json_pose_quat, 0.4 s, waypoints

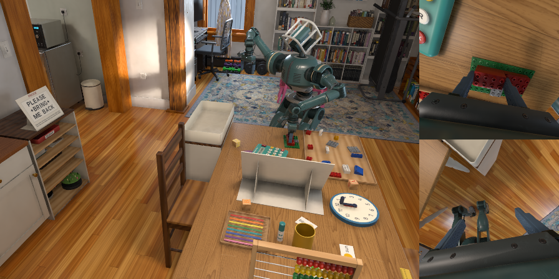R 319 -267 1054, 0 0 -100, 0 -100 0, 110. L 500 347 785, 0 0 -100, -73 -68 0, 62. Base. Camera 2004 1405 1768, -54 -68 -49, -79 61 1
{"right": {"position": [0.319, -0.267, 1.054], "rotation": [0.001, -1.000, 0.000, -0.001], "gripper": 0.110}, "left": {"position": [0.500, 0.347, 0.785], "rotation": [0.001, -0.918, 0.397, 0.002], "gripper": 0.062}, "base": [0.000, 0.000, 0.000]}

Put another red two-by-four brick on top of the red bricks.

{"right": {"position": [0.321, -0.266, 1.054], "rotation": [0.000, -1.000, 0.000, 0.000]}, "left": {"gripper": 0.077}}
